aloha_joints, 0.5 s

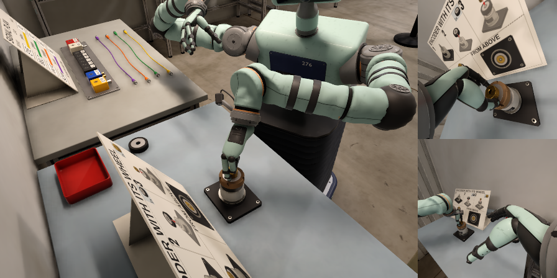R joints 41 92 36 141 -107 85 -103, 392 -186 270, 24 75 -62, 97 -22 10, 81, tips 13 -10 103, 18 89 104, 3 90 105. L joints 112 41 -69 89 100 -113 118, 628 36 102, 0 0 -100, -98 -20 0, 18, tips 14 -18 104, 13 -61 106, 5 -38 53. Torso joints 118. Base. Camera 1042 286 619, -61 -45 -65, -55 83 -6
[1.958, 0.721, -1.206, 1.548, 1.748, -1.977, 2.062, 0.23, 0.014, -0.018, 0.104, 0.013, -0.061, 0.106, 0.005, -0.038, 0.053, 0.711, 1.603, 0.632, 2.466, -1.872, 1.492, -1.799, 1.00, 0.013, -0.010, 0.103, 0.018, 0.089, 0.104, 0.003, 0.090, 0.105, 0.118, 0.000, 0.000, 0.000]

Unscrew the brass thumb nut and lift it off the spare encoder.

[1.701, 0.785, -0.858, 1.510, 1.796, -1.576, 0.754, 0.27, 0.013, -0.016, 0.104, 0.013, -0.064, 0.105, 0.005, -0.037, 0.062, 0.709, 1.602, 0.633, 2.465, -1.873, 1.494, -1.801, 1.00, 0.013, -0.010, 0.103, 0.018, 0.089, 0.104, 0.003, 0.090, 0.105, 0.118, 0.000, 0.000, 0.000]
